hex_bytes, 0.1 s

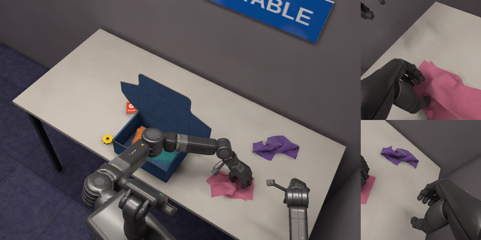R 491 1320 603, 0 100 1, 53 -1 85, 40, tips 15 19 124, 21 74 125, 4 74 125, -12 75 122, -28 77 110. L 324 1469 729, 4 100 3, -85 2 53, 36, tips 15 -21 124, 21 -72 125, 4 -72 125, -13 -72 122, -28 -75 109. Base. Camera 2297, 3 81 59, 100 -4 0

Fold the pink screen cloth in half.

80080080080080080094E80080080080080080080080080080080080080080080080581078F8068117B192E8008108008007F18008008008008007EE8008007F27FF800800800
